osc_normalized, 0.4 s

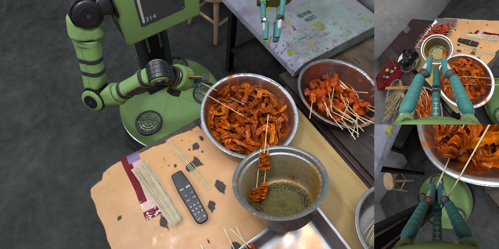R 268 41 618, -7 64 -77, 97 -12 -19, 6. L 439 174 921, 73 -54 -42, -59 -81 0, 22. Camera 855 -255 1504, -45 17 -87, 48 87 -8

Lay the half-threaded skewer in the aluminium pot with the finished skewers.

[0.087, -0.033, 0.329, -0.002, 0.000, -0.028, 0.99, 0.090, -0.256, -0.241, 0.201, -0.013, -0.215, 0.58]
